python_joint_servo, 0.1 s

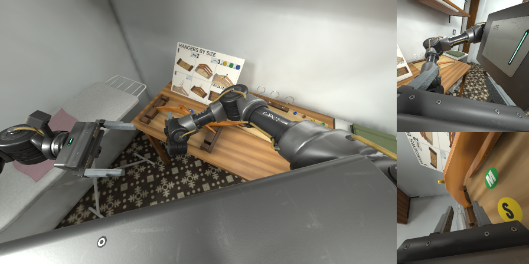R joints 69 -1 -111 92 -55 -96 65, 575 24 95, 96 4 -27, -25 -20 -95, 45. L joints 35 63 -31 142 -35 31 -107, 299 132 347, -20 -97 -12, -98 21 -6, 110. Torso joints 783. Base. Camera 118 -14 645, 52 -12 -84, -22 -97 0
right.servo_j([1.209, -0.026, -1.940, 1.613, -0.960, -1.682, 1.127])
right.gripper.move(0.045)
left.servo_j([0.609, 1.098, -0.545, 2.482, -0.609, 0.547, -1.876])
left.gripper.move(0.110)
torso.move(0.783)
base.move(0.000, 0.000, 0.000)

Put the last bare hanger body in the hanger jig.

right.servo_j([1.184, 0.091, -1.830, 1.787, -1.026, -1.638, 1.153])
left.servo_j([0.612, 1.098, -0.544, 2.484, -0.609, 0.547, -1.871])
torso.move(0.782)
